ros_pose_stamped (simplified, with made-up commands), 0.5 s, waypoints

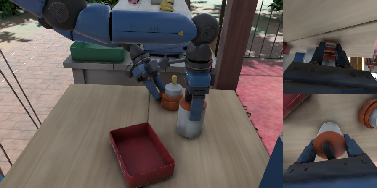R 691 -269 82, 1 0 -100, 14 99 0, 75. L 641 -83 23, 41 -58 -70, 81 59 0, 32. Base. Camera 466 -805 457, 12 85 -51, 99 -14 1
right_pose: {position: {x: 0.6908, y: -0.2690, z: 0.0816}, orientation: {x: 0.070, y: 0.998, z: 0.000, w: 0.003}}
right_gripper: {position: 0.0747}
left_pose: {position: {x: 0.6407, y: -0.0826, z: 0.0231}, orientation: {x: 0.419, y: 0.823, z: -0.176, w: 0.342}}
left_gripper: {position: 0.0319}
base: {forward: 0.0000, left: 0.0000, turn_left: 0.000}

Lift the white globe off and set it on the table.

right_pose: {position: {x: 0.6907, y: -0.2691, z: 0.0762}, orientation: {x: 0.070, y: 0.998, z: 0.000, w: 0.004}}
right_gripper: {position: 0.0897}
left_pose: {position: {x: 0.6408, y: -0.0827, z: 0.0228}, orientation: {x: 0.419, y: 0.823, z: -0.174, w: 0.342}}
left_gripper: {position: 0.0000}
base: {forward: 0.0001, left: -0.0001, turn_left: 0.000}
